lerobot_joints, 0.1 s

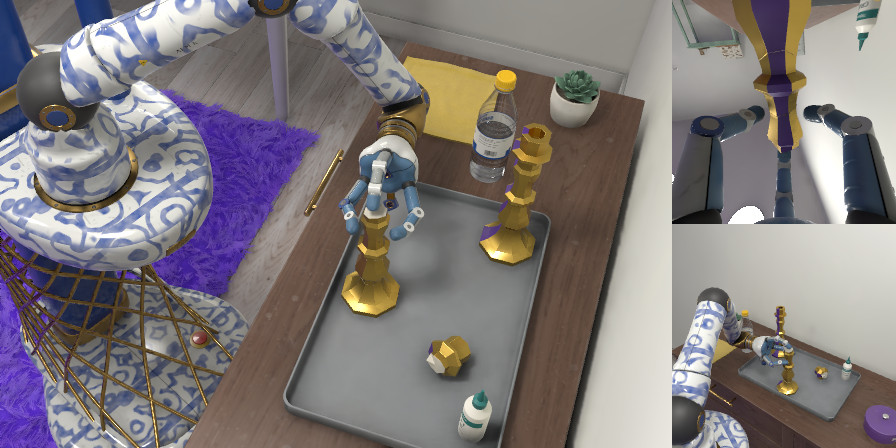R joints -52 57 1 90 108 -105 -85, 506 187 982, 49 -87 3, 71 42 57, 52, tips 0 -34 147, 29 17 147, -29 17 146. Torso joints 520. Base. Camera 939 -371 1835, -42 47 -77, 74 67 0
{"j1.pos": -52.0, "j2.pos": 57.2, "j3.pos": 1.3, "j4.pos": 90.0, "j5.pos": 108.5, "j6.pos": -105.4, "j7.pos": -84.9, "grip.pos": 36, "thumb_x.pos": 0.0, "thumb_y.pos": -33.8, "thumb_z.pos": 146.8, "index_x.pos": 29.5, "index_y.pos": 16.9, "index_z.pos": 146.7, "middle_x.pos": -29.4, "middle_y.pos": 17.2, "middle_z.pos": 146.3, "t1.pos": 519.9, "forward.pos": 0.0, "left.pos": 0.0, "turn_left.pos": 0.0}

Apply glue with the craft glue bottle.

{"j1.pos": -57.7, "j2.pos": 56.7, "j3.pos": -2.8, "j4.pos": 88.6, "j5.pos": 112.3, "j6.pos": -103.8, "j7.pos": -86.5, "grip.pos": 37, "thumb_x.pos": 0.0, "thumb_y.pos": -34.0, "thumb_z.pos": 146.8, "index_x.pos": 29.6, "index_y.pos": 16.9, "index_z.pos": 146.6, "middle_x.pos": -29.5, "middle_y.pos": 17.3, "middle_z.pos": 146.3, "t1.pos": 520.2, "forward.pos": 0.1, "left.pos": -0.1, "turn_left.pos": 0.0}
